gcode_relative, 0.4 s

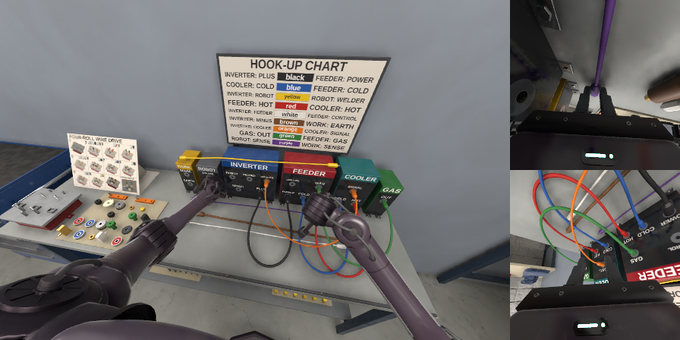R 544 -118 1102, 57 -36 -74, 56 83 2, 36. L 585 512 900, 0 68 -74, -97 -17 -15, 17. Base. Camera 137 28 1608, 71 24 -66, 32 -95 0

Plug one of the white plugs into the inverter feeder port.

T2 G91 G1 X-1.2 Y0.4 Z-0.8 A0.0 B0.0 C0.0 S0.0
